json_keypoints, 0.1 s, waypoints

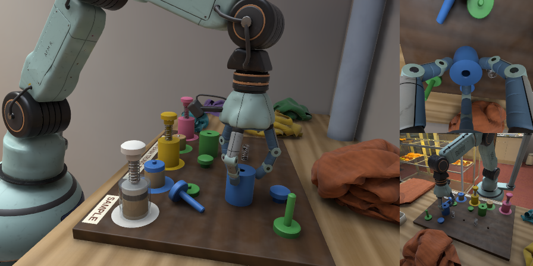R 462 -241 82, 0 0 -100, 50 87 0, 46, tips 0 -32 146, 26 15 146, -26 15 146. Base. Camera 368 -687 297, 3 95 -31, 100 -2 4
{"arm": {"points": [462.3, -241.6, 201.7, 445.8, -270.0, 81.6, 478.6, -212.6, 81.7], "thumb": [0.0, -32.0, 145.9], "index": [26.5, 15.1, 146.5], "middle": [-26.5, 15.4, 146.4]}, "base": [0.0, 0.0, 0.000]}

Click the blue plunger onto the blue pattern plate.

{"arm": {"points": [460.0, -236.6, 224.5, 447.9, -258.7, 104.5, 473.1, -214.1, 104.6], "thumb": [0.0, -22.1, 142.7], "index": [12.2, 7.4, 141.0], "middle": [-12.2, 7.5, 140.8]}, "base": [-0.3, 0.2, 0.000]}
